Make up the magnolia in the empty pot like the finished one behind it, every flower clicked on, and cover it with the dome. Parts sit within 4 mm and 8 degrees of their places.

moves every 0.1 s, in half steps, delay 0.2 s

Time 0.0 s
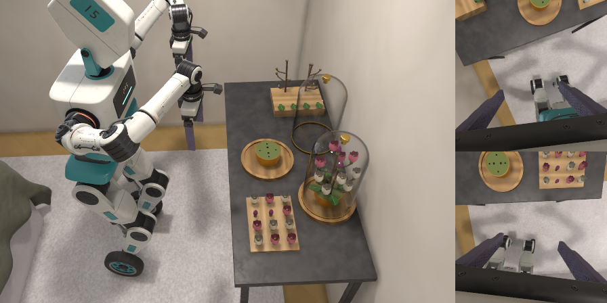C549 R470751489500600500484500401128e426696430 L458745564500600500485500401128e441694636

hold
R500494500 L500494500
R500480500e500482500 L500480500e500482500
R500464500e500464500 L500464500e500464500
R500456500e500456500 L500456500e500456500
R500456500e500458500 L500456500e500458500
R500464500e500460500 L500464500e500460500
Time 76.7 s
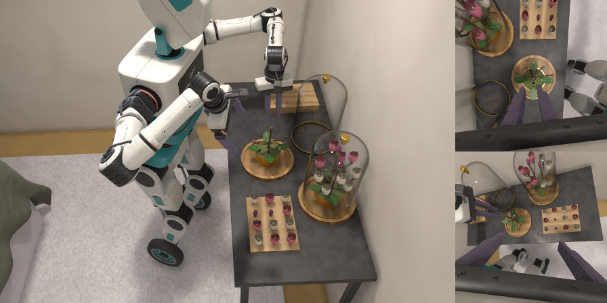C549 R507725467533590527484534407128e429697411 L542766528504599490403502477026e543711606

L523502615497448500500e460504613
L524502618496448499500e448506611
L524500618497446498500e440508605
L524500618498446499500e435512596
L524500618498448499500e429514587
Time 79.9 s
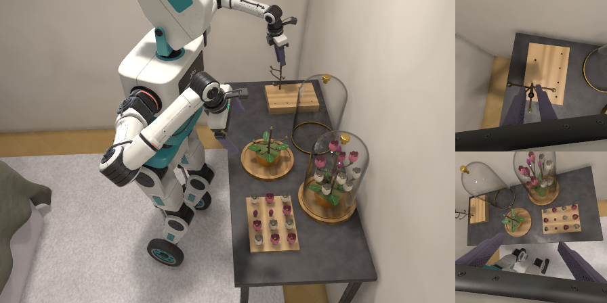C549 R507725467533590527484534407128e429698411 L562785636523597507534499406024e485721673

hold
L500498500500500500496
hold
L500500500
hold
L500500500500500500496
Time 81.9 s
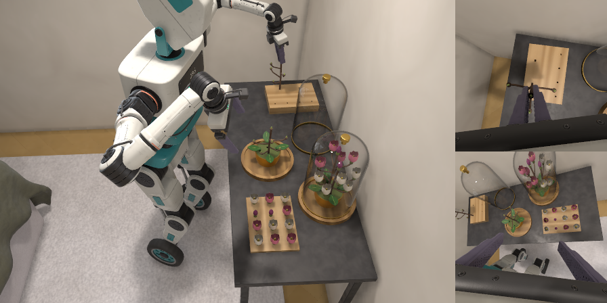C549 R507725467533590527484534407128e429698411 L562781636523597507534499406010e485721673

L495462474500512500500
L490474450500524500500
L486482422502536501500
L482486401502544501500
L477488388499548502500
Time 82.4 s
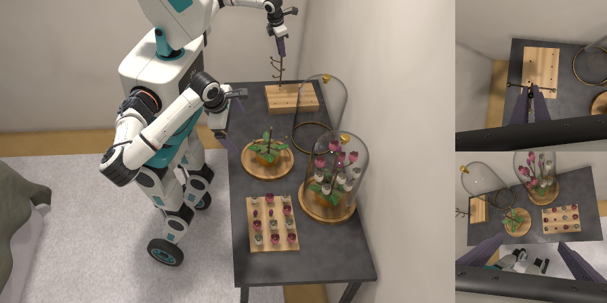C549 R507725467533590527484534407128e429698411 L561769630523597505526499403010e488721672

L475486381499552502500e559488475
L474484378499554502500e565484467
L476484379499554502500e571482459
L475486381499554502500e574482448
L473486380500554500500
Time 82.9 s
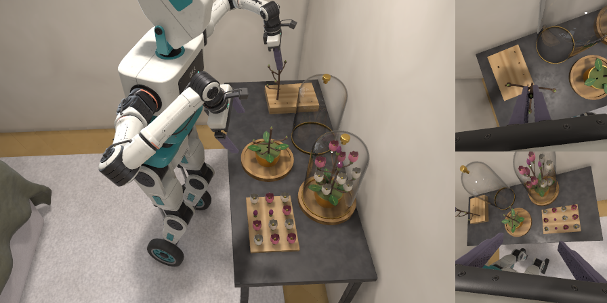C549 R507725467533590527484534407128e429697411 L555765599522597495479500402010e503718666

L473484380500554500500
L473484380499554502500
L473484380499552502500
L475484381499552502500e561478413
L476484386499550502500
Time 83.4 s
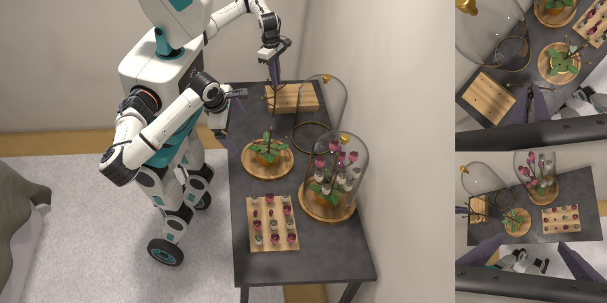C549 R507725467533590527484534407128e429697411 L548761566516598485433500425010e525713648

L476486396498548499500
L478496416498540499500
L486508439499530502500
L492528464499518502500
L498546483
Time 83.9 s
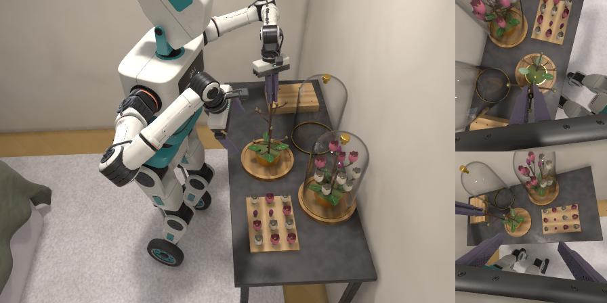C549 R507725467533590527484534407128e429697411 L541758537508598480407500462010e539709623

L499544494498500499500
L500532500
L500516500
hold
hold
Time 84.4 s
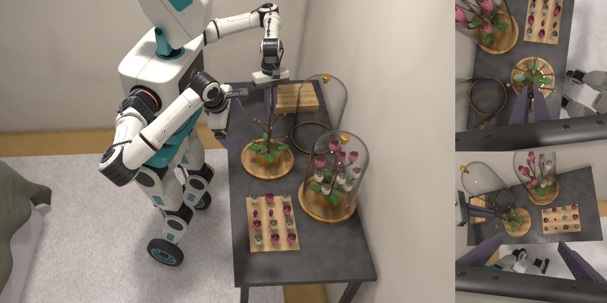C549 R507725467533590527484534407128e429697411 L540767531505598479405499470010e540714619

hold
L500502500
L501506498
L501510498
L501510498e500496497
L498510499
L500510500
